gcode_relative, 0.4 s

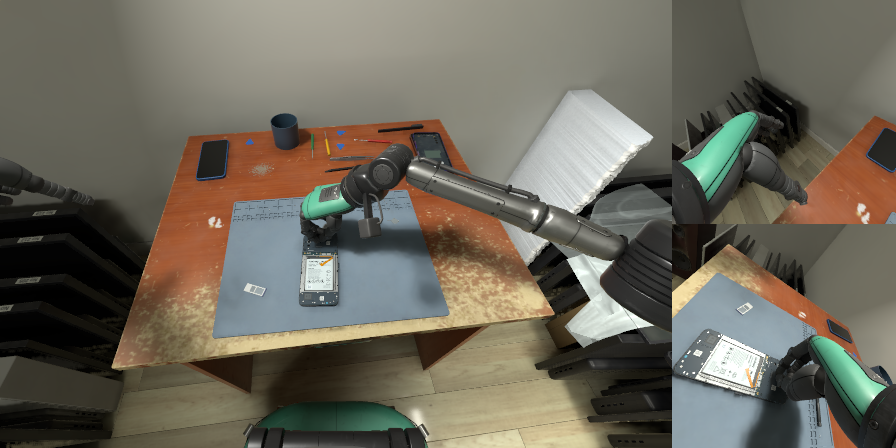R 469 31 790, 0 3 -100, 17 98 3, 0, tips 16 46 122, 22 54 122, 5 45 115, -9 33 67, -20 34 62. L 422 408 973, 47 -8 -88, -24 -97 -4, 96, tips 15 12 123, 21 -106 124, 4 -106 125, -13 -107 122, -28 -104 102. Base. Head 0 44. Camera 148 0 1258, 60 0 -80, 0 -100 0

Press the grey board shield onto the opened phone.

T1 G91 G1 X0.2 Y0.2 Z-3.3 A0.0 B0.0 C0.5 S0.0
